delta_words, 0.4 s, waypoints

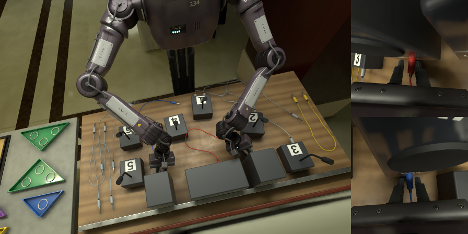R -152 937 186, -14 83 -54, -94 -27 -18, 22. L 273 939 266, 64 67 -38, -75 64 -14, 23. Base. Camera 976, -8 88 46, 100 9 0

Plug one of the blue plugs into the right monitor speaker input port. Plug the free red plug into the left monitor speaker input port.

R up 30 away 40 ccw 8 tipright 1 L left 20 up 50 away 50 cw 1 B499500500
